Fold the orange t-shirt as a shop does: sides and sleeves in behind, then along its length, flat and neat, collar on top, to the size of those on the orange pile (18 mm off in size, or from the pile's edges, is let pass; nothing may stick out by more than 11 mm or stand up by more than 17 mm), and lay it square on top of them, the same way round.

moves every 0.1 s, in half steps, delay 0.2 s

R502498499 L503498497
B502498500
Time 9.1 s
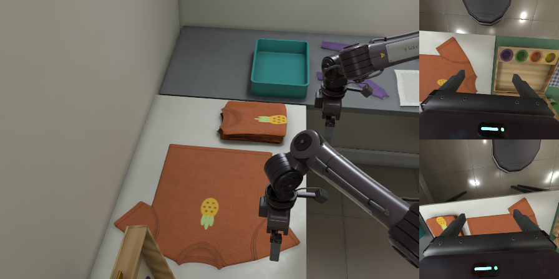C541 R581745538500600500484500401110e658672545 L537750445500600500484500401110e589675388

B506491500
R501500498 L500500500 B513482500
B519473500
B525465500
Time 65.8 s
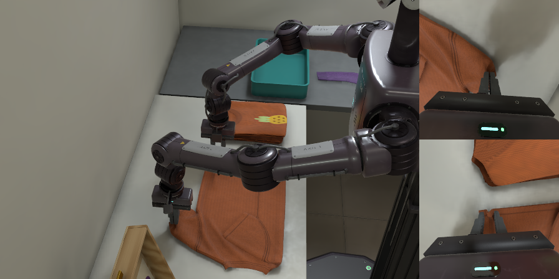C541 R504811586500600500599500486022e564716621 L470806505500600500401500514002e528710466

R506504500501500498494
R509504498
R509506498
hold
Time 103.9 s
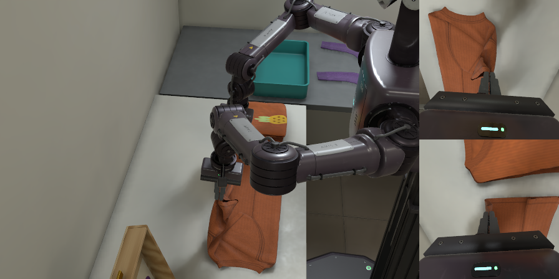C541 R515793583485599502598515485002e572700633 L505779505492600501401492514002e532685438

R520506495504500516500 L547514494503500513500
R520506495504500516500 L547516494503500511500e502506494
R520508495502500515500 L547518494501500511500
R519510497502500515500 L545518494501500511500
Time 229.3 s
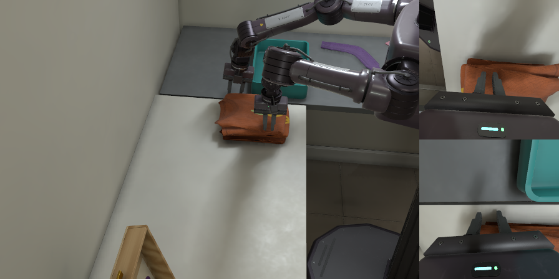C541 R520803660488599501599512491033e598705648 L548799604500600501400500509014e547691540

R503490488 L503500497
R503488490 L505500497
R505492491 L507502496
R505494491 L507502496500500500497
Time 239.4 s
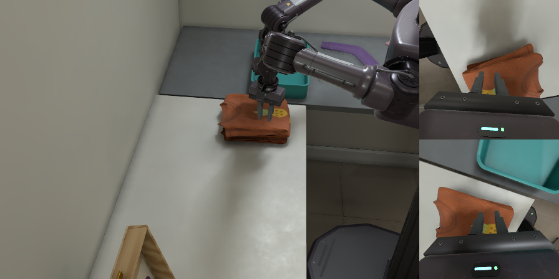C541 R548784645499600501596501529024e613685668 L543785601499600500412499547024e547678536

R472496505503466505504 L468496495499534504504
R470496504503466505500 L471496494499534504500
R471496507505466504500 L470496496499534504500
R471496507505466504500 L470496496499534502500e501504504
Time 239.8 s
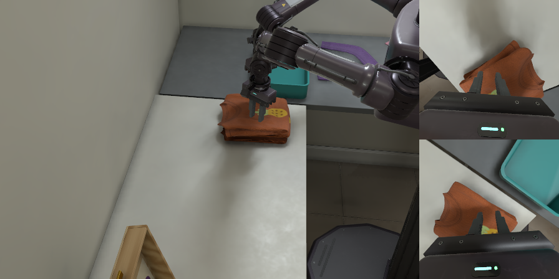C541 R542784646496600503586502550028e609683664 L537784601497600499425499566028e548676538

R471496507503466505504 L468496495499534502504e498512501
R470496504503466505500 L468498495499534504500e496516501
R471496507503466503500 L470496496499534504500e496516501
R470496504503466503500 L470496496497534503500e496518501
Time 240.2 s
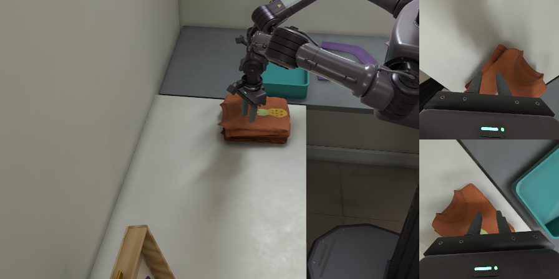C541 R534784648491600504568503574032e607682661 L529784600495600499447498585032e548675537

R471496507503466505504e486516484 L470496496497534503504e497516503
R471496507503466505500e487520486 L470496496499534502500e499510504
R473496509505466504500e486518484 L471498494499534502500e498512501
R471496507505466504500e484520481 L470496496499534504500e497514503
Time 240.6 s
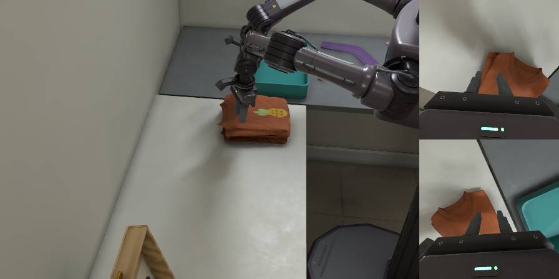C541 R527783649488599503549503587036e604682657 L522783600492600499468499595036e547678537

R472498505503466505504e484522481 L470498496499534504504e498514506
R472496505503466505500e483518479 L470496496499534504500e500510506
R474496505503468503500e483518477 L472496497499532502500e500510508
R487496503503482503500 L484496498499520502500e500510506
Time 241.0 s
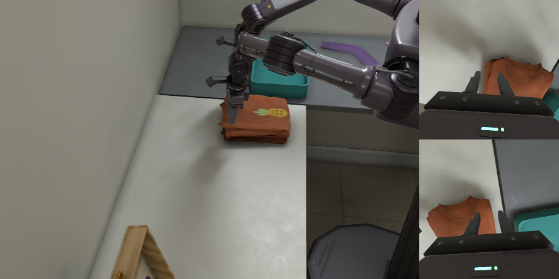C541 R519783651484599502521501598040e602685655 L514783599490600501497499600040e547680536

R498498499
R502496499500500500500
hold
hold
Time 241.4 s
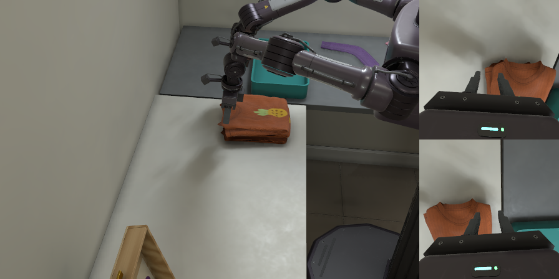C541 R516782652483598502510500600040e600687653 L511782599489599501510500600040e546680536

hold
hold
R504500499 L502500499
R504500499
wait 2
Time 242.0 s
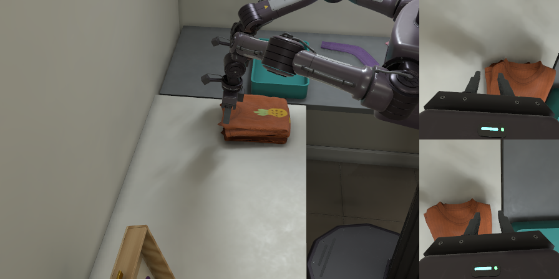C541 R516782652483599502510500600040e600687652 L511782599489599501509500600040e546680536

R504516493 L508514508
R506534487500500500497 L511528520
R508544486 L510536523
R509540490 L509532521
R506530491 L507528512
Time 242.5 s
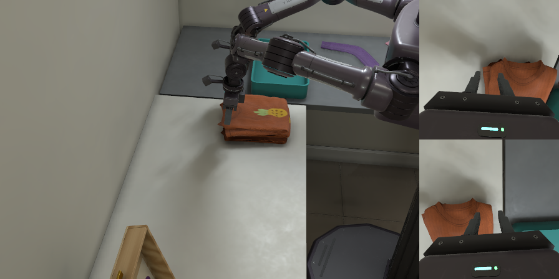C541 R517786651483599502510500600040e599689652 L512786601490599501509500600040e547683538

R504520495 L505522504
R505518497 L503520497e502528509
R504518499 L503520497e500530506
R502516499 L502520499e502526509
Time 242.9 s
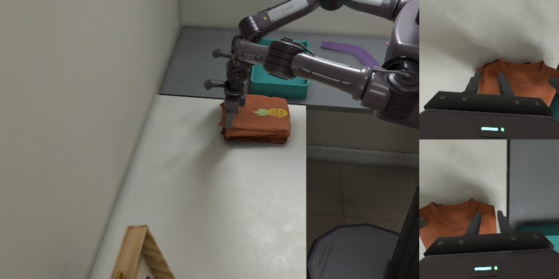C541 R517794649483599502510500600037e599693651 L513792605489599501509500600040e548688543

R502516499 L504520499
R502508499
L502502499
L502498499500500500497
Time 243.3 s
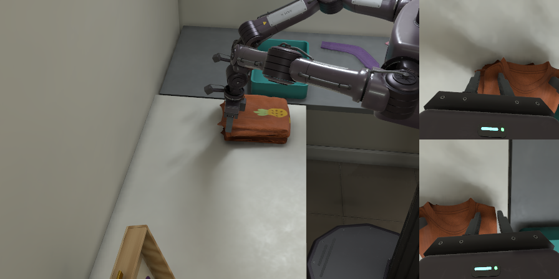C541 R517797649483599502510500600037e598696650 L513797605489599501509500600040e548692543

R504498499500500500494 L503500497500500500490
hold
hold
hold
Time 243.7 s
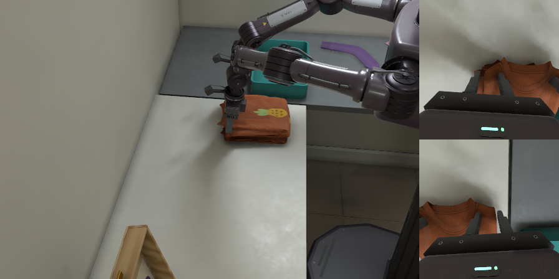C541 R517798649483599502510500600037e598696650 L513798605489599501509500600040e548693543

hold
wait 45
R502500499500500500492 L501498498500500500494
hold
hold
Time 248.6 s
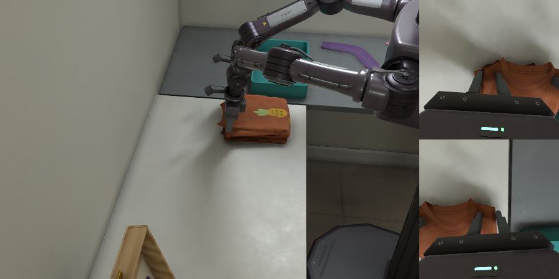C541 R517798649483599502510500600031e598696650 L513798605489599501509500600030e548693543

hold
hold
hold
R504498499502500501493 L502500499500500500493
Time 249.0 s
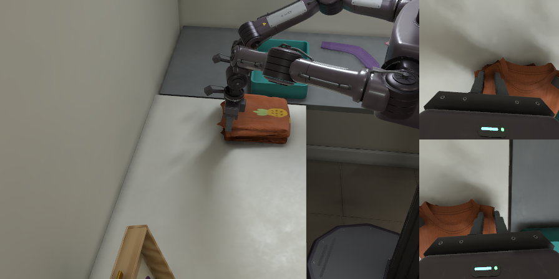C541 R517798649483599501510500600024e598696650 L513798605490599501509500600024e548693543

hold
R504500499
L503498497
R504500499500500500493 L503498497500500500493
hold
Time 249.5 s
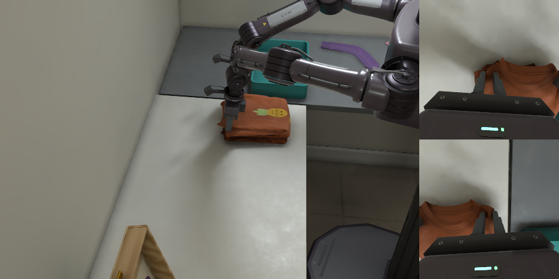C541 R517798649483599502510500600017e598696650 L513798605490599501509500600017e548693543

R502498499
hold
hold
R504500499500500500495 L502498499500500500495
R504498499499500502495 L502498499500500500495
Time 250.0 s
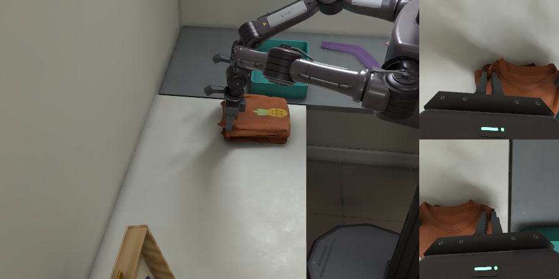C541 R517798649483599502510500600009e598696650 L513798605490599501509500600010e548693543

hold
R502498499500500500500
hold
R502500499500500500490 L503500497500500500490
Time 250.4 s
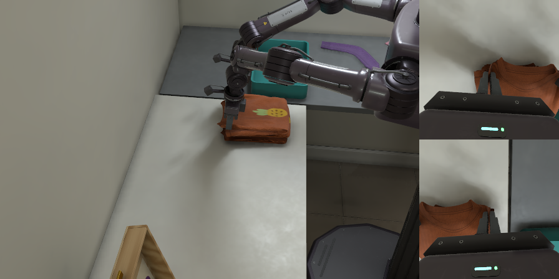C541 R517798649482598501510500600004e598696651 L513797605490599501509500600005e548693543

hold
hold
hold
hold
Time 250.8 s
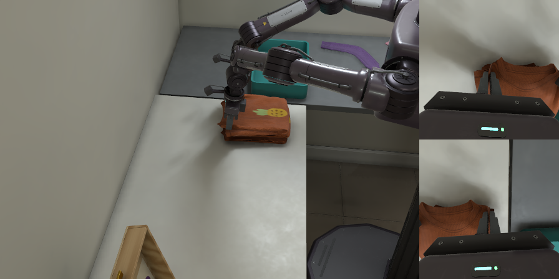C541 R517798649483598501510500600003e598696650 L513798605490599501509499600004e548693543

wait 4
R504498499
L501498496
hold
L502498499
L502498499
hold
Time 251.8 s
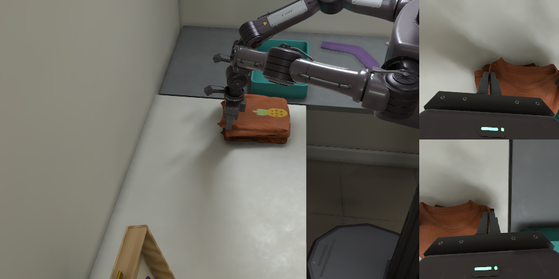C541 R517798649483598501510501600003e598696650 L513797605490599501509499600004e548693543

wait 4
R507490498 L505490497
R509478496 L507480496
R511470497 L509472496
R513470499 L511468497
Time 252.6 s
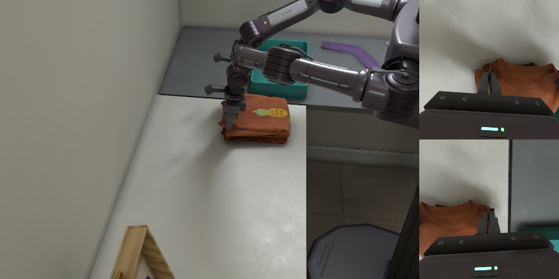C541 R518797649482598501510500600003e599696651 L514796605490599501509500600004e548692543

R511472499 L511470497
R511476499 L509478496
R506486500 L505486497
hold
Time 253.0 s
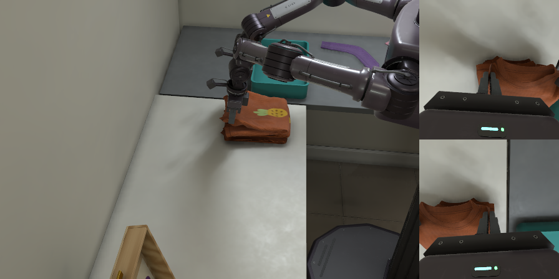C541 R520791649482598501510500600003e601691654 L516790605490599501509500600004e547688541

hold
hold
hold
R518494496 L518494496
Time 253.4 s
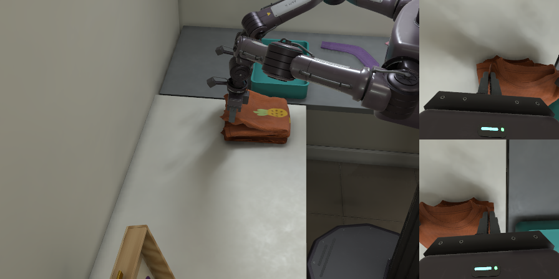C541 R520790649483598501510501600003e601690655 L516789605490599501509500600004e547687540

R531490494 L531490494
R536486495 L535488495
R535488495 L534490497
R528498495 L528498495
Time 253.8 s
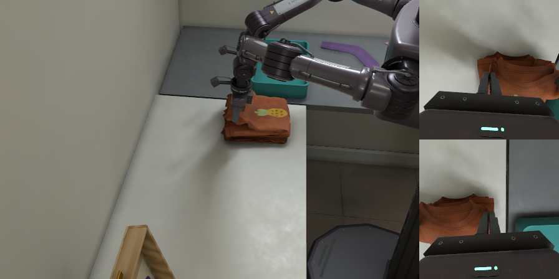C541 R524789648482598501510500600003e603688658 L520788604490599501509500600004e546686539

R524506496 L524506494
R521508498 L522508496
R522508496 L522508496
R524506496 L524508496
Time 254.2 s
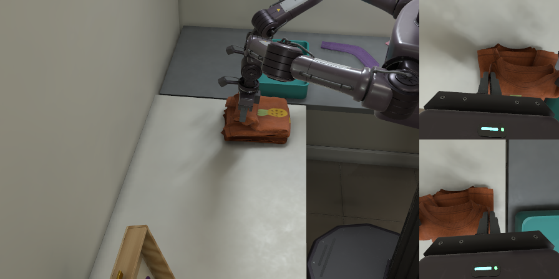C541 R529789647482598501510500600003e607687662 L525788604490599501509500600004e546685537

R524506496 L522506496
L515504498
hold
hold
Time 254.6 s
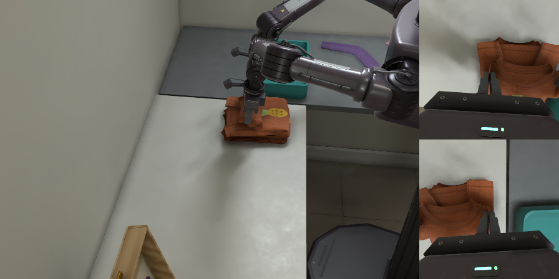C541 R534791647482598501510501600003e609687665 L530790603490599501509500600004e546686537

hold
hold
hold
hold
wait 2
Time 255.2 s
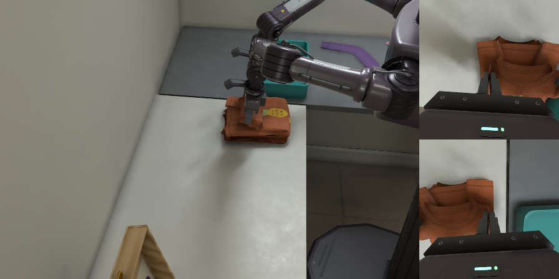C541 R534791647483598501510500600003e610687665 L530790603490599501509500600004e546686537

R502508499 L501508496
R502518499 L503518497
R502524499 L502522499
R502524499 L502520499
R502520499 L503514497
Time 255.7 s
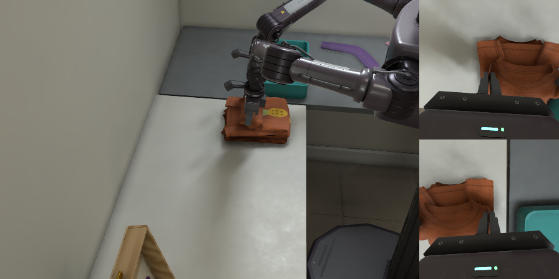C541 R534793647482598501510500600003e609688665 L530792603490599501509500600004e546688537

R502514499 L503508497
R502512499 L501504496
R502512499 L501504496
R502510499
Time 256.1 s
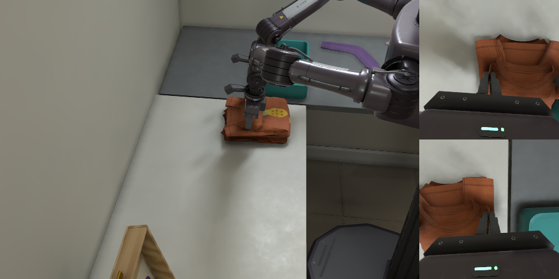C541 R534797647483598501510501600003e608691664 L530796603490599501509500600004e546690538

R502506499 L501502498
hold
hold
hold
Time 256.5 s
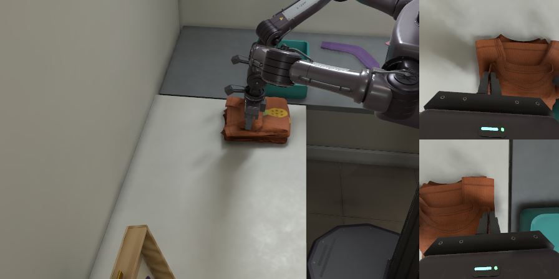C541 R534798647482598501510501600003e608692664 L530796603490599501509499600004e546690538

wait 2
L502498492500500500513
L501498488500500500519
L500496485
L499494487500500500520
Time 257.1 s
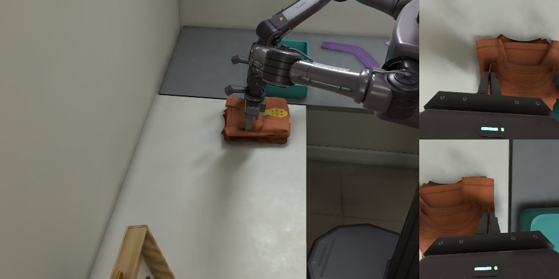C541 R534798647482598501510501600003e608692664 L530796602490599501509499600004e546690537

L500488492
L500478494
L495462495
L488452491500500500497e502470494
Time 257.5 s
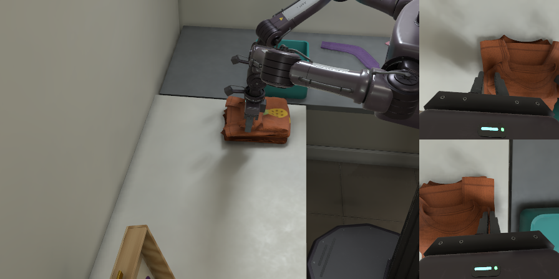C541 R534798647482598501510501600003e608692664 L530794601490599502509499600024e545689535

L476470483499500498500
L465496478499500496493
L459508474500500494500
L459508474500500494497
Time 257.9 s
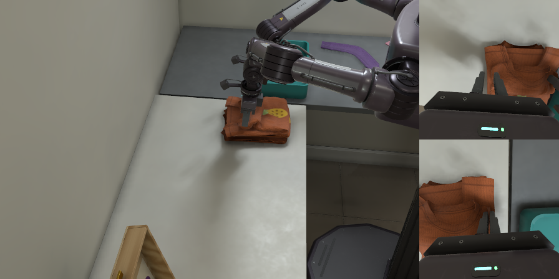C541 R534798647482598501510500600003e608692664 L526787598491600501509500600017e545684533

L461508477499500496500
L463510477499500496500
L475518485500500494500
L488526492
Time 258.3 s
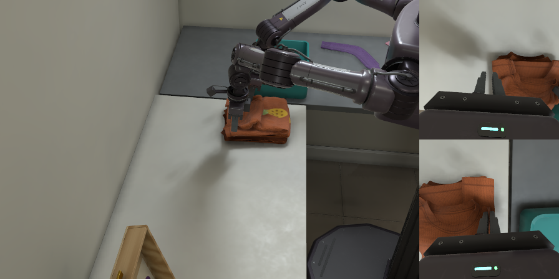C541 R533798647482598501510500600003e608692664 L518789593495600501509500600014e544685530

L494532498499500496500
L494532498
L496526499501500498500
L501520498
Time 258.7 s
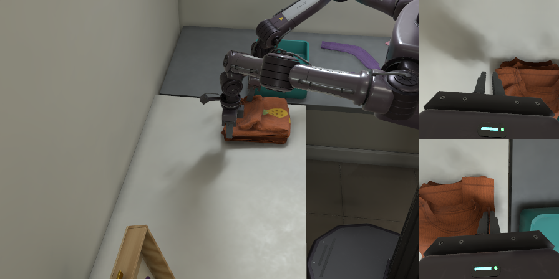C541 R534798647482598501510500600003e608692664 L513796591500600500509500600014e544690532

L502510499
hold
hold
hold
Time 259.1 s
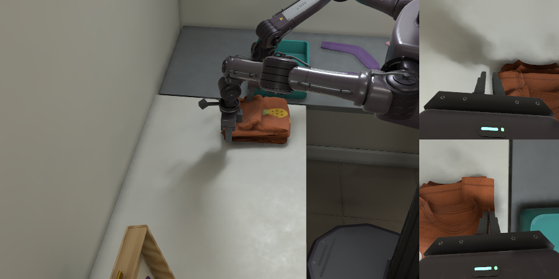C541 R534798647482598501510500600003e608692664 L513800591500600500509500600014e544693533

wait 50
L500504500
L501508502
L502504507
L503498513
L504498518
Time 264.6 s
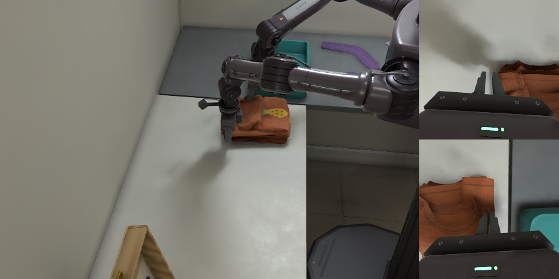C541 R533798647482598501510500600003e608692664 L513800592500600500509500600014e544694534

L505498518
L505496518
L505496518
L504496518
